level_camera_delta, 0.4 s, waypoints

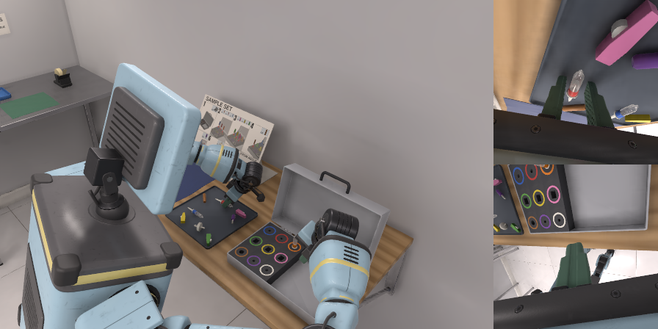R 159 806 748, -25 89 38, 68 44 -58, 0. L -72 1001 1218, -46 85 27, -52 -1 -85, 26. Base. Camera 1022, 0 56 83, 100 0 0

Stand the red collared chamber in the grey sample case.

R500500500500500500501 L500503500500501500500 B499500500
